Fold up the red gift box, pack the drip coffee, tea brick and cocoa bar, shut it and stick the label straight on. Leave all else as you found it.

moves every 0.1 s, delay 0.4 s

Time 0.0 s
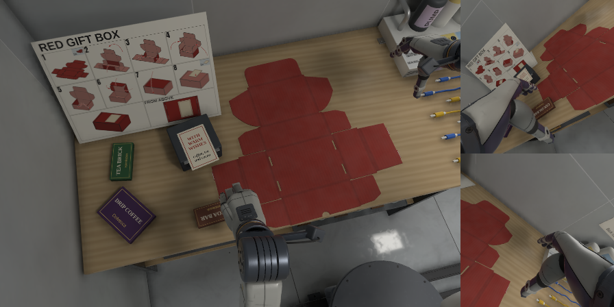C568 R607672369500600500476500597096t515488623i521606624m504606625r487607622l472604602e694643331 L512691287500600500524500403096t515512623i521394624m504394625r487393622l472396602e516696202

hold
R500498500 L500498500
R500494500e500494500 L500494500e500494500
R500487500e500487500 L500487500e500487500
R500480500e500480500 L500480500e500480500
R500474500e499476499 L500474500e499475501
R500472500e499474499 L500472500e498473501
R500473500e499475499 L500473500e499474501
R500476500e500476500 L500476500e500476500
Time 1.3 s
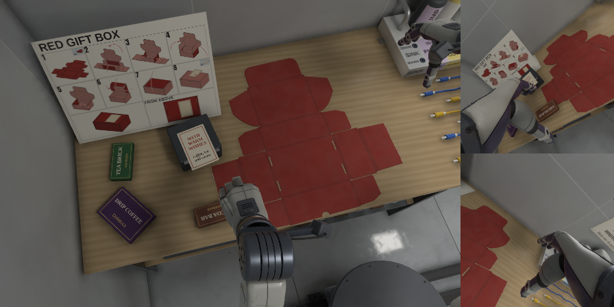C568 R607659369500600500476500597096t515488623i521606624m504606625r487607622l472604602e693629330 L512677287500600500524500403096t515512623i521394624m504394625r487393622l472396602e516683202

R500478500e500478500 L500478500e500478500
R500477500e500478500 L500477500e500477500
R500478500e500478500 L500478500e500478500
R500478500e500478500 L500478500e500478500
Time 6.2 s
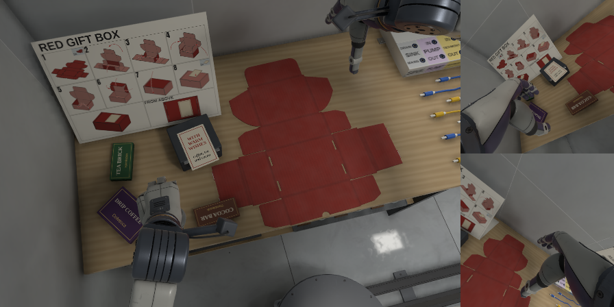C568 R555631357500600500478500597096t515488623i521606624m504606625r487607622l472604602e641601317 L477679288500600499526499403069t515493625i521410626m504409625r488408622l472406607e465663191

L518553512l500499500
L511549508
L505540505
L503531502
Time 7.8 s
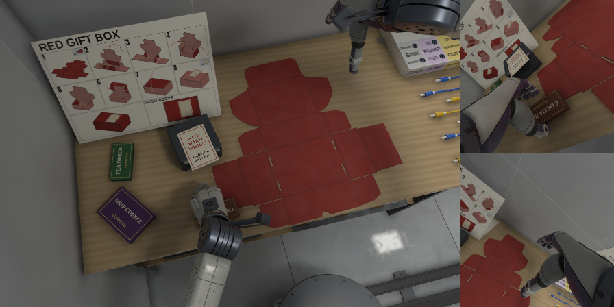C568 R555631357500600500478500597096t515488623i521606624m504606625r487607622l472604602e641601317 L493724298500600500528500404073t515497625i521409626m504409625r488409622l473407608e476682195

Lt500491500i500503500m500502500
Lt500499500i500501500m500501500r500505500l500505500
Lt500494500i500504500m500503500r500506500
Lt500488499i500508500m500506500r500506500l500506499
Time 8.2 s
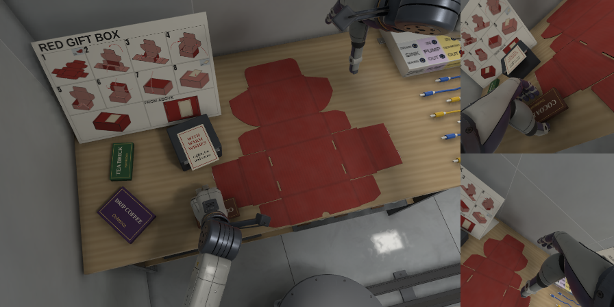C568 R555631357500600500478500597096t515488623i521606624m504606625r487607622l472604602e641601317 L493726298500600500528500404064t515493625i521413626m504414625r488414622l473412609e477682195

Lt501483498i500510499m500507499r500504500
Lt500503500i500508500m500509500r500505500l500504500
Lt500499500i500502500m500501500r500501500
Lt500491499i500505500m500501500r500501500
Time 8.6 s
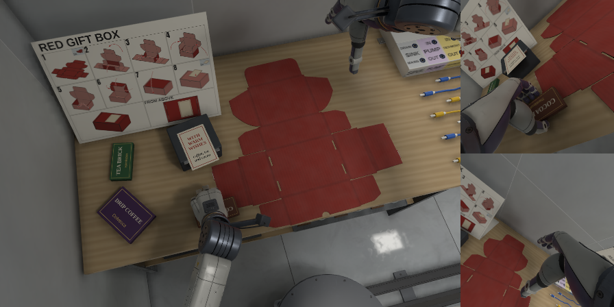C568 R555631357500600500478500597096t515488623i521606624m504606625r487607622l472604602e641601317 L493726298500600500528500404054t515486625i521417626m504417625r488419622l473418609e477682195

Lt501479496i500505499r500502500
Lt501481497i500506499m500501499
Lt501482497i500510499m500505499l500503500
Li500512499m500506499
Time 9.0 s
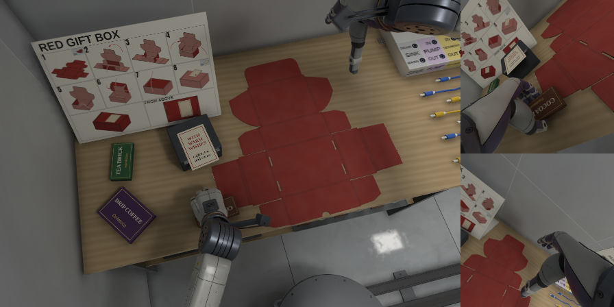C568 R555631357500600500478500597096t515488623i521606624m504606625r487607622l472604602e641601317 L493726298500600500528500404049t515485625i521421626m504421626r488422622l473422609e477682195

Lt500484497
Lt500483497i500511499
hold
L497495499
L493487498
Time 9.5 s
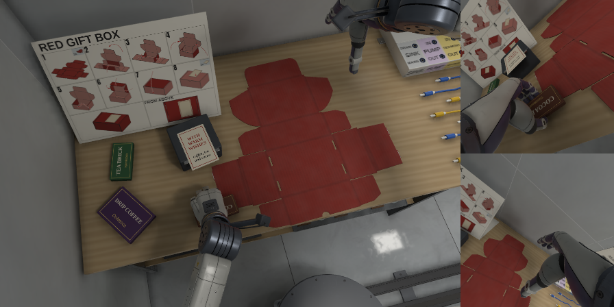C568 R555631357500600500478500597096t515488623i521606624m504606625r487607622l472604602e641601317 L493726298500600500528500404047t516482624i521420626m504421625r488421622l473424609e477682195

L484483495
L473487492
L467496489
L468503490
L477509493
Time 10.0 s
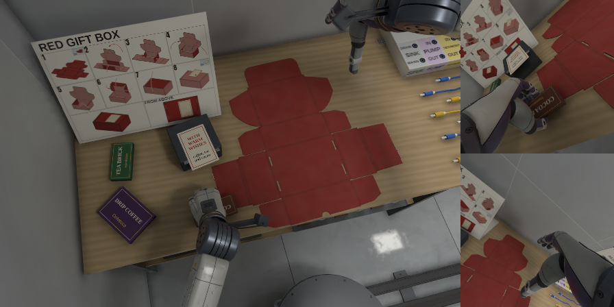C568 R555631357500600500478500597096t515488623i521606624m504606625r487607622l472604602e641601317 L490723297500600500528500404047t516482624i521420626m504421625r488422622l473425609e475679194

L487513496
L495513498
L499509499
L500504500
